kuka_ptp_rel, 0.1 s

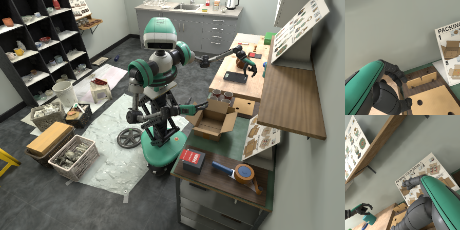R joints 19 30 2 116 96 -56 39, 545 -112 1187, -10 99 -7, 99 11 9, 96, tips 15 -12 123, 23 106 124, 6 106 125, -10 40 67, -21 39 60. L joints 20 55 20 100 57 -78 28, 589 480 1113, 25 -29 -92, -90 -41 -12, 32, tips 15 -23 124, 24 -71 125, 6 -71 125, -10 -40 66, -22 -39 60. Torso joints 321. Base. Camera 1103 -879 1930, -53 51 -67, 72 69 -4

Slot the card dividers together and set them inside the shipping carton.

R: PTP_REL {A1 0.05, A2 -0.06, A3 -0.22, A4 0.04, A5 -0.16, A6 0.07, A7 0.01}
L: PTP_REL {A1 -0.23, A2 -0.06, A3 0.20, A4 0.08, A5 -0.03, A6 0.17, A7 -0.27}
L: GRIP(32.7)
SET_base({forward 5.6, left 11.7, turn_left -1.06})
